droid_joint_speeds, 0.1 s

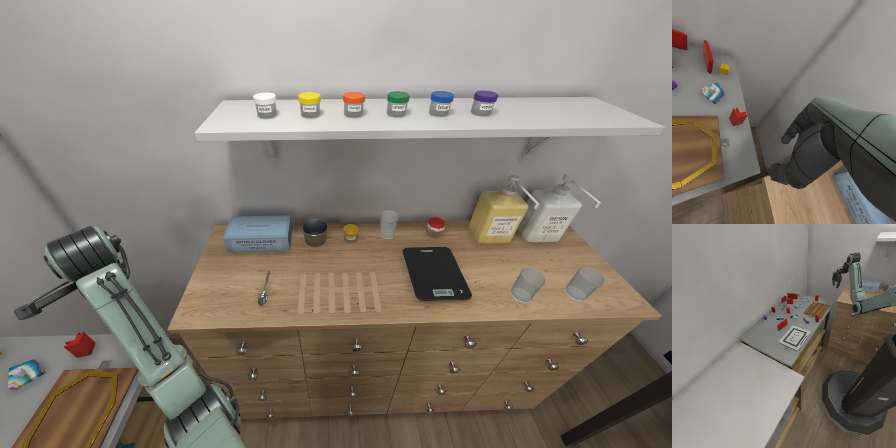R joints -23 38 107 1 -108 -1, 651 268 187, -1 0 -100, 91 42 -1, 24, tips 20 26 149, 19 86 150, 8 52 89, -13 48 80. Torso joints 595. Base. Head -24 40. Camera 109 -35 736, 70 -31 -64, -40 -92 0

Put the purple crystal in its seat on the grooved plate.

[0.01, 0.00, -0.01, 0.01, 0.01, 0.00, 0.79, 0.000, 0.000, 0.000, 0.000, 0.000, 0.000, 0.000, 0.000, 0.000, 0.000, 0.000, 0.000, 0.000, 0.230, 0.003, 0.35, 0.00, 0.00]
